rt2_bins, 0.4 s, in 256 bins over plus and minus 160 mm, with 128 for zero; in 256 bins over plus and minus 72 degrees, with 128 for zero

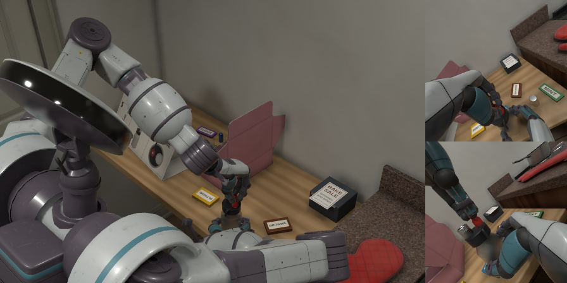R 585 105 68, 73 57 -38, 61 -79 -1, 59, tips 23 16 153, 29 97 155, 6 96 154. L 587 91 193, 1 2 -100, -100 2 -1, 2, tips 23 -48 152, 34 -69 153, 7 -71 154. Base. Camera -280 -701 1299, 56 57 -60, 69 -72 -3

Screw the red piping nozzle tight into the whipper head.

0 128 128 128 128 128 128 159 128 128 128 128 128 128 128 128 128 127 129 128 129 129 67 255 128 127 128 128 128 129 128 127 128 128 128 128
